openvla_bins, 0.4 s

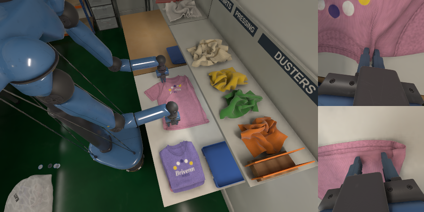R 95 122 1069, 10 50 86, -98 22 -2, 47. L 37 -212 1275, 11 50 86, -97 25 -2, 11. Base. Camera 1002, -3 -51 -86

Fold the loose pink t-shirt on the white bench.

128 128 128 128 128 128 127 128 128 128 128 128 128 14 128 128 128
